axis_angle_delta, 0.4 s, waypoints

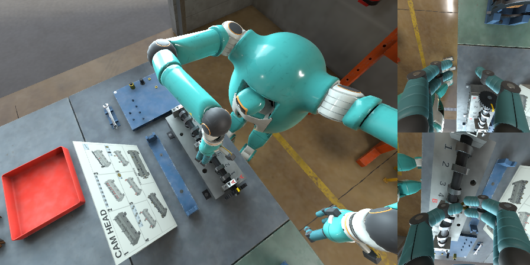R 434 13 201, 5 0 -100, 100 7 5, 2, tips 0 -11 129, 12 8 131, -12 8 131. L 384 391 228, -1 1 -100, 97 -26 -1, 42, tips 0 31 145, 12 -29 146, -12 -29 147. Base. Camera 597 123 822, -29 -29 -91, -68 73 -1

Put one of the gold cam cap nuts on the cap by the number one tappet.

right position: 2.7 9.1 -1.4; rotation: 0.05 -0.07 -1.00 3.9; gripper: 0.0; thumb: 0.0 0.5 -0.3; index: 0.0 -0.4 -0.3; middle: 0.0 -0.6 -0.4
left position: 0.0 0.0 0.0; rotation: -1.00 0.01 0.01 0.1; gripper: 4.2; thumb: 0.0 -0.1 0.0; index: 0.0 0.0 0.0; middle: 0.0 0.0 0.0
